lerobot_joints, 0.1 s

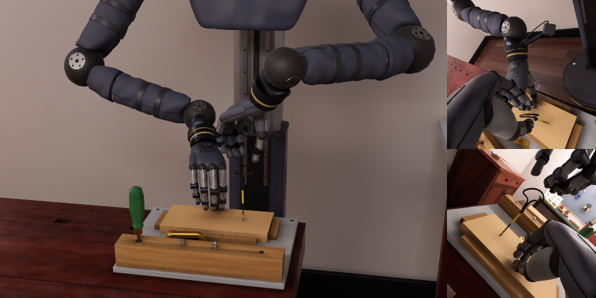R joints 30 29 -89 103 -31 -58 87, 431 -1 38, 36 14 -92, 87 32 38, 1, tips 15 39 124, 21 55 125, 4 55 125, -12 56 122, -27 58 110. L joints 53 29 -65 87 94 -84 -77, 452 65 165, 0 0 -100, 59 81 0, 29, tips 15 -25 125, 21 -68 125, 4 -69 125, -12 -70 121, -27 -72 109. Torso joints 916. Base. Camera 1688 273 652, -91 -19 -36, -20 98 -1
{"right_j1.pos": 29.6, "right_j2.pos": 29.0, "right_j3.pos": -88.6, "right_j4.pos": 102.8, "right_j5.pos": -31.0, "right_j6.pos": -57.7, "right_j7.pos": 87.2, "right_grip.pos": 1, "right_thumb_x.pos": 14.9, "right_thumb_y.pos": 39.2, "right_thumb_z.pos": 124.2, "right_index_x.pos": 20.9, "right_index_y.pos": 55.3, "right_index_z.pos": 125.3, "right_middle_x.pos": 4.3, "right_middle_y.pos": 54.9, "right_middle_z.pos": 124.8, "right_ring_x.pos": -12.4, "right_ring_y.pos": 56.0, "right_ring_z.pos": 121.6, "right_little_x.pos": -27.5, "right_little_y.pos": 57.7, "right_little_z.pos": 109.6, "left_j1.pos": 53.2, "left_j2.pos": 28.7, "left_j3.pos": -64.6, "left_j4.pos": 86.8, "left_j5.pos": 94.2, "left_j6.pos": -84.0, "left_j7.pos": -76.9, "left_grip.pos": 30, "left_thumb_x.pos": 14.9, "left_thumb_y.pos": -25.0, "left_thumb_z.pos": 124.5, "left_index_x.pos": 20.7, "left_index_y.pos": -68.3, "left_index_z.pos": 125.1, "left_middle_x.pos": 4.1, "left_middle_y.pos": -69.2, "left_middle_z.pos": 125.5, "left_ring_x.pos": -12.4, "left_ring_y.pos": -69.7, "left_ring_z.pos": 121.3, "left_little_x.pos": -27.3, "left_little_y.pos": -71.7, "left_little_z.pos": 109.2, "t1.pos": 915.9, "forward.pos": 0.0, "left.pos": 0.0, "turn_left.pos": 0.0}

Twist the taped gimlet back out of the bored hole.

{"right_j1.pos": 29.4, "right_j2.pos": 28.8, "right_j3.pos": -88.8, "right_j4.pos": 101.6, "right_j5.pos": -31.1, "right_j6.pos": -57.2, "right_j7.pos": 87.6, "right_grip.pos": 17, "right_thumb_x.pos": 13.9, "right_thumb_y.pos": 24.2, "right_thumb_z.pos": 126.2, "right_index_x.pos": 20.8, "right_index_y.pos": 55.0, "right_index_z.pos": 125.3, "right_middle_x.pos": 4.1, "right_middle_y.pos": 54.4, "right_middle_z.pos": 124.6, "right_ring_x.pos": -12.5, "right_ring_y.pos": 56.2, "right_ring_z.pos": 121.7, "right_little_x.pos": -27.5, "right_little_y.pos": 58.2, "right_little_z.pos": 109.7, "left_j1.pos": 53.2, "left_j2.pos": 28.5, "left_j3.pos": -64.8, "left_j4.pos": 86.6, "left_j5.pos": 93.6, "left_j6.pos": -83.5, "left_j7.pos": -76.6, "left_grip.pos": 30, "left_thumb_x.pos": 15.0, "left_thumb_y.pos": -24.7, "left_thumb_z.pos": 124.6, "left_index_x.pos": 20.7, "left_index_y.pos": -68.5, "left_index_z.pos": 125.1, "left_middle_x.pos": 4.1, "left_middle_y.pos": -69.2, "left_middle_z.pos": 125.5, "left_ring_x.pos": -12.5, "left_ring_y.pos": -69.7, "left_ring_z.pos": 121.4, "left_little_x.pos": -27.0, "left_little_y.pos": -71.1, "left_little_z.pos": 109.0, "t1.pos": 915.3, "forward.pos": 0.0, "left.pos": 0.0, "turn_left.pos": 0.0}
